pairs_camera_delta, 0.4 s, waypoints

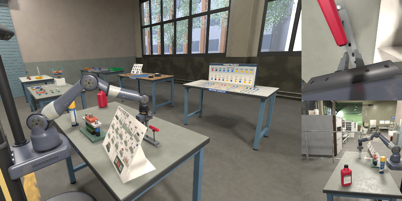R -40 201 1105, 3 96 29, -74 21 -64, 20. Base. Camera 580, -4 -96 -29

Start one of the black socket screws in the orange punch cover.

position x=+13 y=+8 z=-9 rotation rx=-0.3 ry=+0.9 rz=-0.1 | base forward=+0 left=+0 turn_left=+0.0
